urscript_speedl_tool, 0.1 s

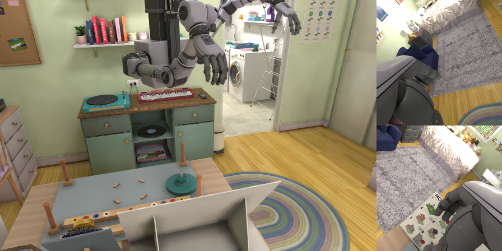R 79 204 809, 0 100 0, 53 0 -85, 50, tips 15 15 125, 23 80 126, 5 80 125, -14 79 122, -35 80 109. L 477 111 1345, 0 100 0, -61 0 79, 96, tips 15 12 123, 26 -105 124, 5 -106 125, -16 -106 122, -40 -102 103. Base. Camera 678, -1 42 91, 100 3 0

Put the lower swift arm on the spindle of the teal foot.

speedl(in_tool([-0.163, 0.021, 0.176, 0.01, 0.00, 0.09]), a=5) # right
rq_move(130) # right
set_thumb([0.000, 0.014, 0.001]) # right
set_index([0.000, 0.020, 0.000]) # right
set_middle([0.000, 0.033, 0.000]) # right
set_ring([0.000, 0.000, 0.000]) # right
set_little([0.000, 0.000, 0.000]) # right
speedl(in_tool([0.000, 0.000, 0.000, 0.00, 0.00, 0.00]), a=5) # left
rq_move(0) # left
set_thumb([0.000, 0.000, 0.000]) # left
set_index([0.000, 0.000, 0.000]) # left
set_middle([0.000, 0.000, 0.000]) # left
set_ring([0.000, 0.000, 0.000]) # left
set_little([0.000, 0.000, 0.000]) # left
set_base([0.000, 0.000, 0.00])
